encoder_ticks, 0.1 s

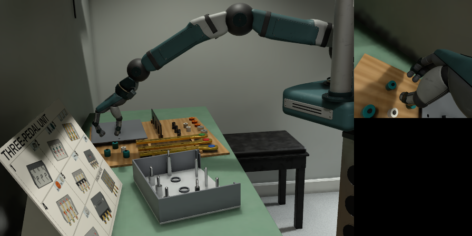R joints -55 67 54 23 0, 490 633 868, 0 0 -100, 58 82 0, 34, tips 15 22 124, 24 71 125, 6 71 125. Torso joints 640. Base. Camera -758 1020 1261, 86 -44 -27, -47 -88 -4
1426,2807,2659,2304,2047,34,15,22,124,24,71,125,6,71,125,640,0,0,2048

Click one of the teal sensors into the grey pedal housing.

1417,2848,2620,2302,2047,34,15,22,124,24,71,125,6,72,126,640,0,0,2048
